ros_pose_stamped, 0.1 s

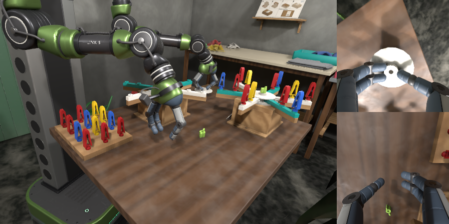R 542 -137 58, 0 0 -100, -98 20 0, 36, tips 0 -27 145, 12 26 147, -12 26 147. L 482 411 13, -3 -2 -100, 77 64 -4, 19, tips 0 16 128, 12 -20 131, -12 -19 130. Base. Camera 770 -590 354, -40 82 -42, 89 46 5
right_pose: {position: {x: 0.5425, y: -0.1369, z: 0.0581}, orientation: {x: -0.631, y: 0.776, z: 0.000, w: 0.001}}
right_gripper: {position: 0.0355}
right_thumb: {thumb_x: 0.0000, thumb_y: -0.0268, thumb_z: 0.1453}
right_index: {index_x: 0.0115, index_y: 0.0259, index_z: 0.1466}
right_middle: {middle_x: -0.0115, middle_y: 0.0257, middle_z: 0.1469}
left_pose: {position: {x: 0.4818, y: 0.4114, z: 0.0135}, orientation: {x: -0.427, y: -0.904, z: 0.016, w: 0.007}}
left_gripper: {position: 0.0192}
left_thumb: {thumb_x: 0.0000, thumb_y: 0.0165, thumb_z: 0.1284}
left_index: {index_x: 0.0115, index_y: -0.0204, index_z: 0.1305}
left_middle: {middle_x: -0.0115, middle_y: -0.0193, middle_z: 0.1301}
base: {forward: 0.0000, left: 0.0000, turn_left: 0.000}

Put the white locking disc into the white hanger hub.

right_pose: {position: {x: 0.5425, y: -0.1369, z: 0.0580}, orientation: {x: -0.631, y: 0.776, z: 0.000, w: 0.001}}
right_gripper: {position: 0.0356}
right_thumb: {thumb_x: 0.0000, thumb_y: -0.0269, thumb_z: 0.1453}
right_index: {index_x: 0.0115, index_y: 0.0260, index_z: 0.1466}
right_middle: {middle_x: -0.0115, middle_y: 0.0258, middle_z: 0.1469}
left_pose: {position: {x: 0.4775, y: 0.3887, z: 0.0646}, orientation: {x: -0.419, y: -0.908, z: 0.017, w: 0.008}}
left_gripper: {position: 0.0042}
left_thumb: {thumb_x: 0.0000, thumb_y: 0.0142, thumb_z: 0.1276}
left_index: {index_x: 0.0115, index_y: -0.0190, index_z: 0.1298}
left_middle: {middle_x: -0.0115, middle_y: -0.0176, middle_z: 0.1295}
base: {forward: 0.0000, left: -0.0001, turn_left: 0.000}
